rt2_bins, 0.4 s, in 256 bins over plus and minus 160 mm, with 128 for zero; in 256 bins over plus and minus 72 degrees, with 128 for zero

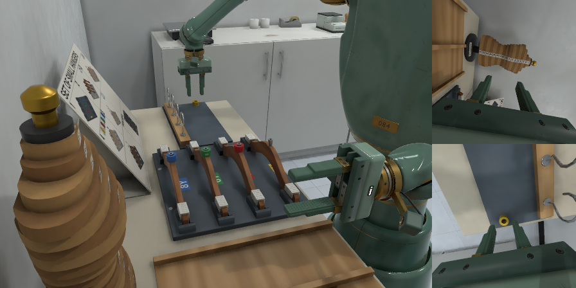R 229 -649 56, 0 0 -100, 94 -34 0, 36. L 540 78 189, 93 -36 0, 0 0 100, 52. Base. Camera 869 322 487, -53 -70 -49, -80 60 0

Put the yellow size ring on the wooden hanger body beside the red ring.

0 128 128 126 128 128 128 173 128 128 128 128 128 128 134 128 128 128
